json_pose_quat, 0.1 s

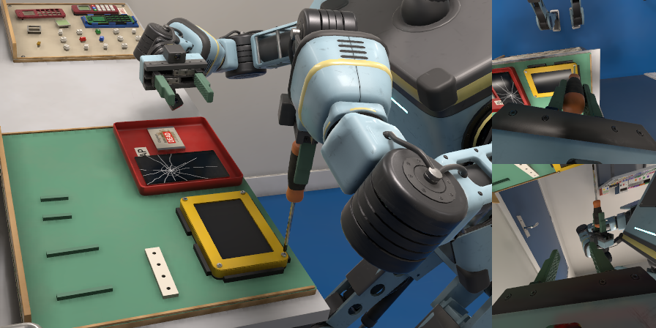R 430 -149 215, -2 100 0, -100 -2 1, 56. L 323 74 200, -2 -1 -100, 34 94 -2, 29. Base. Camera 758 813 708, -36 -78 -52, -93 35 13
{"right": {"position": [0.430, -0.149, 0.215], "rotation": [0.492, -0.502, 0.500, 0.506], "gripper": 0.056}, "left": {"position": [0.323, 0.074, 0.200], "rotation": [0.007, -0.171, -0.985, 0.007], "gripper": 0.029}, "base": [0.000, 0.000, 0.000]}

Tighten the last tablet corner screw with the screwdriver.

{"left": {"position": [0.324, 0.075, 0.201], "rotation": [0.006, 0.090, -0.996, 0.004], "gripper": 0.000}}
